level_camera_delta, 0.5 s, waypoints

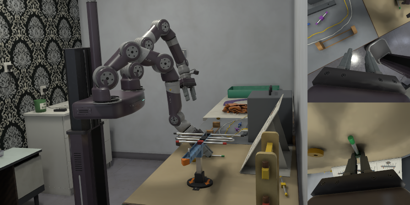R 229 516 1644, 63 74 -23, 35 0 94, 15. L 202 324 2126, 16 91 -39, -84 -9 -54, 40. Base. Camera 535, -1 16 99, 100 6 0

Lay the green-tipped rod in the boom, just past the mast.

R501494501500500500485 L500500500500500500500 B500500500
